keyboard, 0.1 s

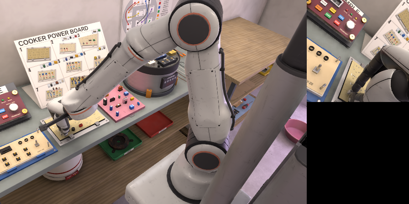R -243 744 668, 2 99 10, -65 -7 76, 0, tips 22 54 177, 23 79 178, 9 62 97, -14 58 87, -31 57 78. Base. Camera 780, 9 64 77, 99 -15 0

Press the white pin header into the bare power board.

> f1
